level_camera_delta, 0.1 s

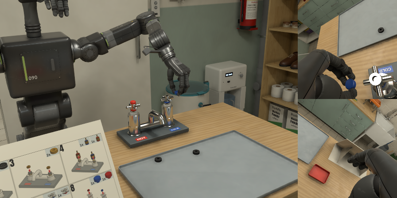R -283 61 1002, 0 100 0, 47 0 -88, 96, tips 15 -12 123, 21 106 124, 4 106 125, -13 107 122, -28 104 102. L 101 400 1175, -1 100 0, -74 -1 67, 13, tips 15 -32 124, 24 -60 126, 6 -58 125, -10 -43 56, -22 -42 51. Camera 1402, -1 34 94, 100 4 0

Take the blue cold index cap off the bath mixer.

R500500500500500500500 L533532519500492499487t501487496i498509497m500505498r500500500l500500500
